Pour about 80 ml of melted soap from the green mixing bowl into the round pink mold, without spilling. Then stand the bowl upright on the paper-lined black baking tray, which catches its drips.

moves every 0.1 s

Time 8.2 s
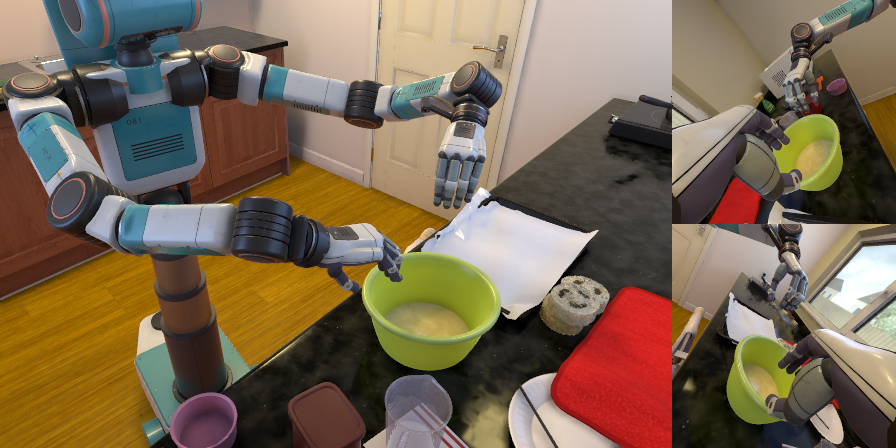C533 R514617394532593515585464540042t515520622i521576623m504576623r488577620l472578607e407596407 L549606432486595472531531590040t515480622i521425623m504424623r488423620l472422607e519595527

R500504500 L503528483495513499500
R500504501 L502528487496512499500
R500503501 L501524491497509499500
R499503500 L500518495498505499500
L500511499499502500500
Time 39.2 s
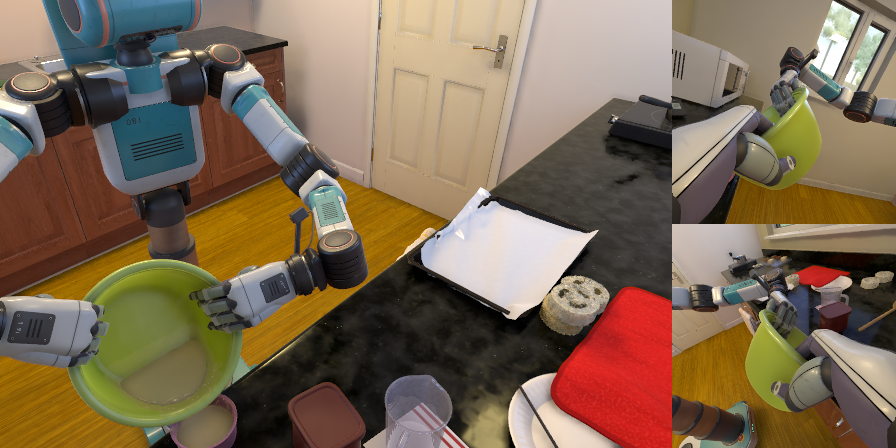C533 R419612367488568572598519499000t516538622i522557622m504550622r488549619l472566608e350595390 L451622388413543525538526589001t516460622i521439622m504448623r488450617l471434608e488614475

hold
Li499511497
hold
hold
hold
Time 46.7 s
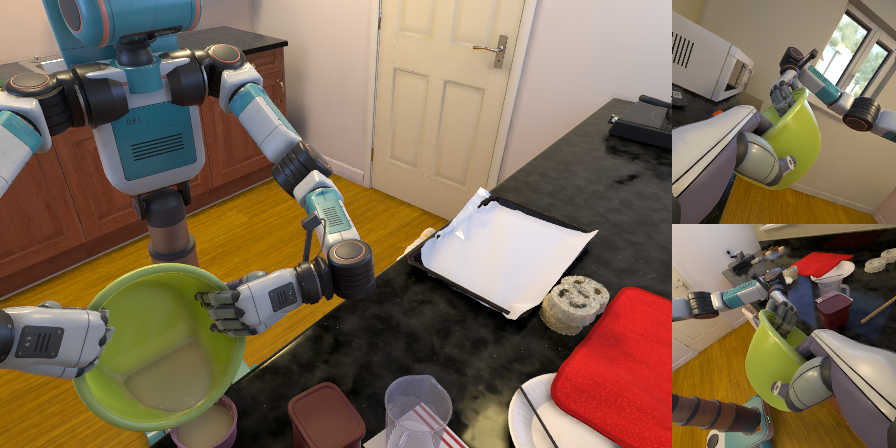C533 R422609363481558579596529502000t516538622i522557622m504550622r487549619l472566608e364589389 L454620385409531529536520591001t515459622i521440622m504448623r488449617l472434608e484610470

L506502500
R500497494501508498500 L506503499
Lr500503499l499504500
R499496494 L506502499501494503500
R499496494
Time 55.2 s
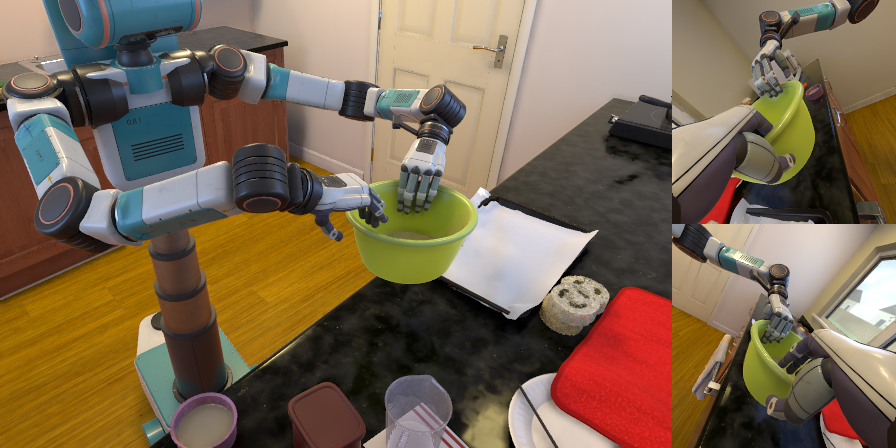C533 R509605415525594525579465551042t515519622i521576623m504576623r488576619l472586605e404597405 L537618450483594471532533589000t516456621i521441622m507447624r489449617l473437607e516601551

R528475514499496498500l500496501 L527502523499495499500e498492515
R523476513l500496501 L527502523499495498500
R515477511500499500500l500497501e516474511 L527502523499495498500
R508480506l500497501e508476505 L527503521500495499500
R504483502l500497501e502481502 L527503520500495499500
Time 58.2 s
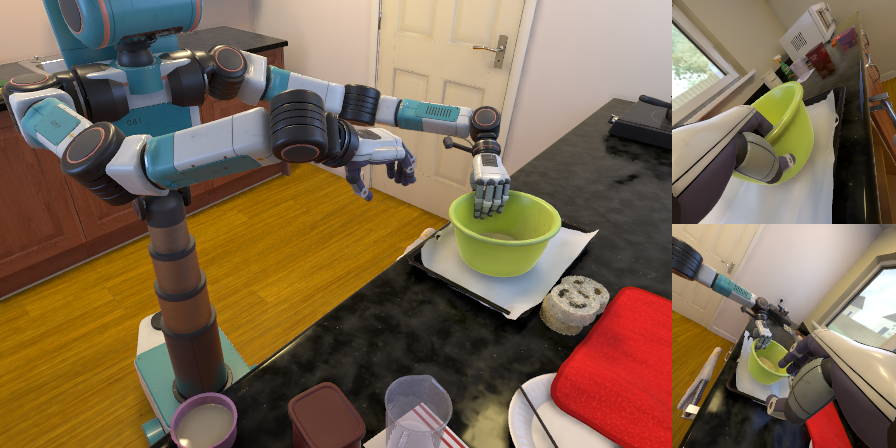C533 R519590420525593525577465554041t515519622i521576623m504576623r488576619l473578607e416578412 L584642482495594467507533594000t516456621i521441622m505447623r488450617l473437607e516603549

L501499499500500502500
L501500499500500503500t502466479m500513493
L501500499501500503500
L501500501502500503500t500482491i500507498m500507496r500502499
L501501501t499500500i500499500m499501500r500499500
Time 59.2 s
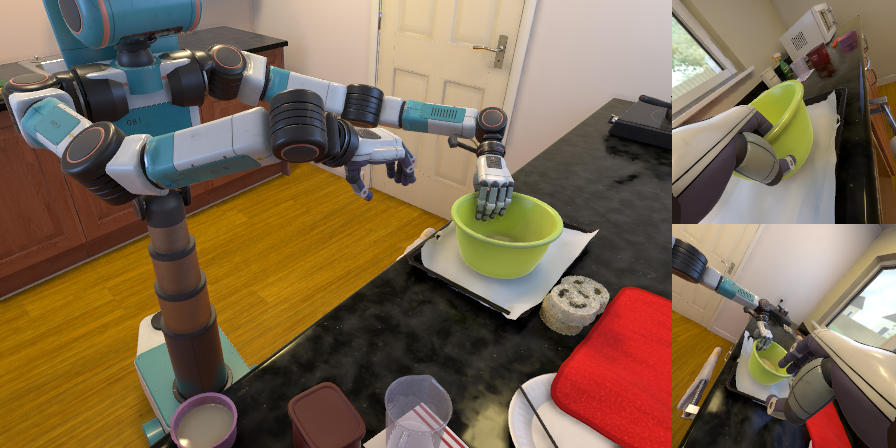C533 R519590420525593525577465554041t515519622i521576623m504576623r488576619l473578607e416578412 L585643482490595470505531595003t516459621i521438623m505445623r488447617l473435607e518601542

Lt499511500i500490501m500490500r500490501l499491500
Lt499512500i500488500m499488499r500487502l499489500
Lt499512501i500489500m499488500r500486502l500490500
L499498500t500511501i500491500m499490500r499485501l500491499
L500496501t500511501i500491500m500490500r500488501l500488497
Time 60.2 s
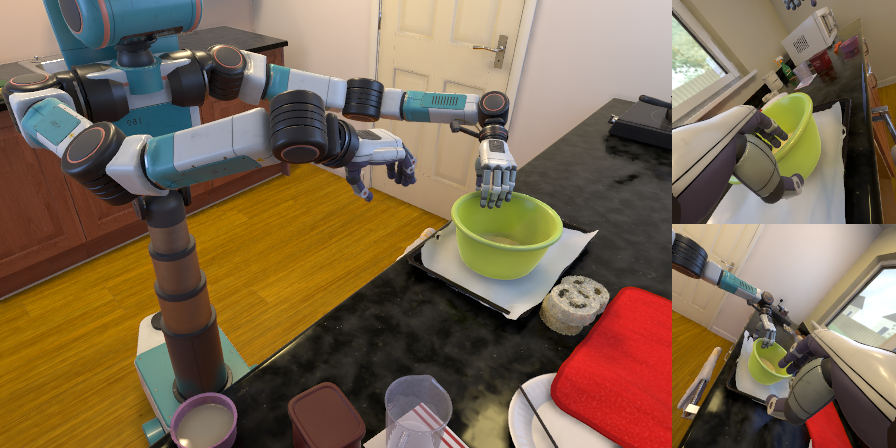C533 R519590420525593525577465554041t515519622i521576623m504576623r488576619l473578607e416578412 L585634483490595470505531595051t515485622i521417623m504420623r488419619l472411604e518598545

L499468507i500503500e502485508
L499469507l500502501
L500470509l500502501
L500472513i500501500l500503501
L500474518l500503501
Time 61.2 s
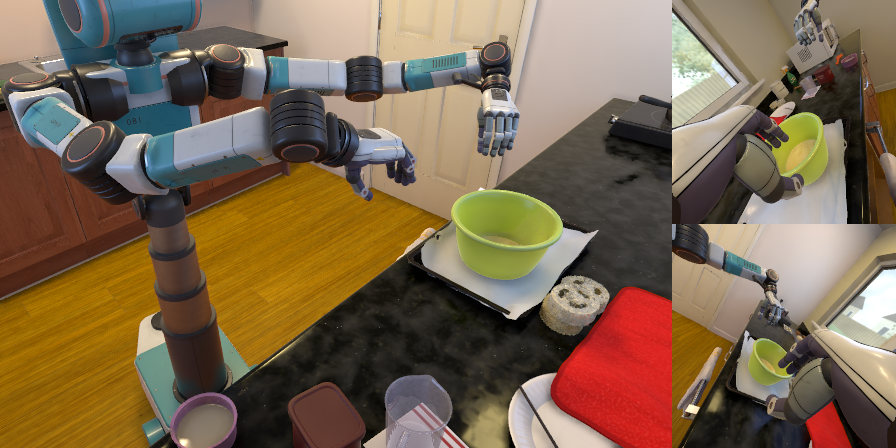C533 R519590420525593525577465554041t515519622i521576623m504576623r488576619l473578607e416578412 L586609498490595469505531595050t515485622i521420623m504420623r488419619l472417606e519587553

L499499502
hold
hold
hold
hold
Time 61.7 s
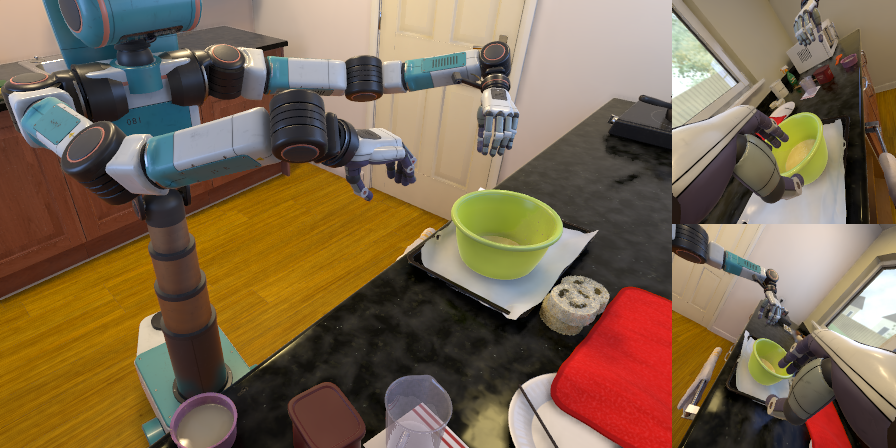C533 R519590420525593525577465554041t515519622i521576623m504576623r488576619l473578607e416578412 L585609498490595469505531595050t515485622i521420623m504420623r488419619l472417606e519587553

hold
hold
L499499499
hold
L499499501
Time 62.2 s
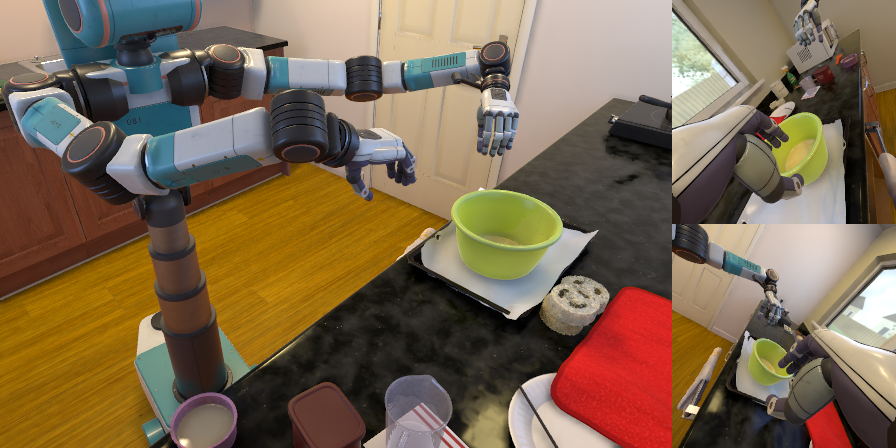C533 R519590421525593525576465554041t515519622i521576623m504576623r488576619l473578607e416578412 L585609498490595469505531595050t515485622i521420623m504420623r488419619l472418606e518587553

hold
hold
L500500498
hold
hold
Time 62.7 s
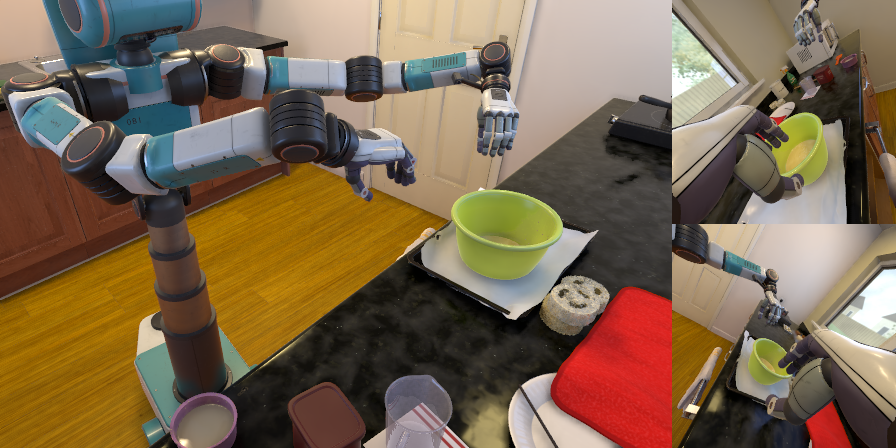C533 R519590420525593525577465554041t515519622i521576623m504576623r488576619l473578607e416578412 L585609497490595469505531595050t515485622i521420623m504420623r488419619l472418606e519587553

hold
hold
R500499502
hold
hold
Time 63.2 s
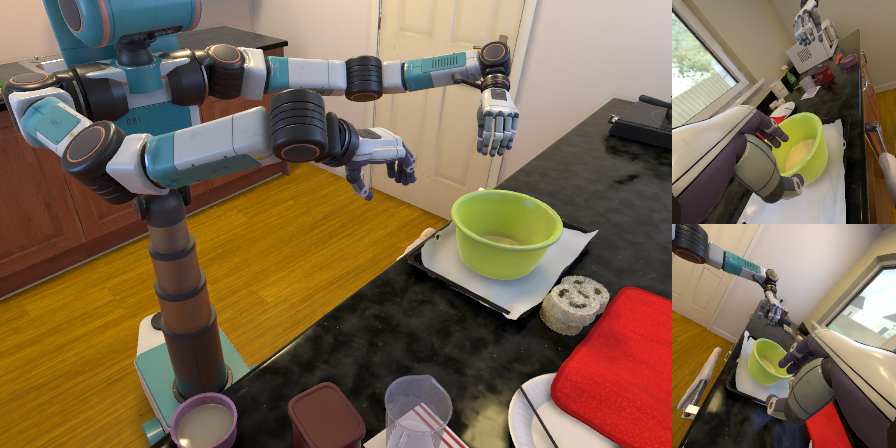C533 R520590420525593525577465554041t515519622i521576623m504576623r488576619l473578607e416578412 L585609498490595469505531595050t515485622i521420623m504420623r488419619l472418606e519587553

hold
hold
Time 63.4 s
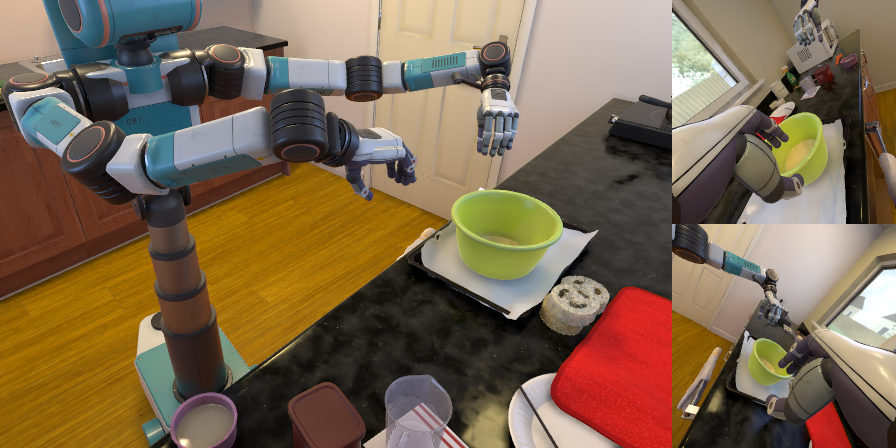C533 R520590420525593525577465554041t515519622i521576623m504576623r488576619l473578607e416578412 L585609498490595470505531595050t515485622i521420623m504420623r488419619l472418606e519587553

hold
hold
hold
hold
hold
L499499501
R500500500
R500500500
L500499501
done
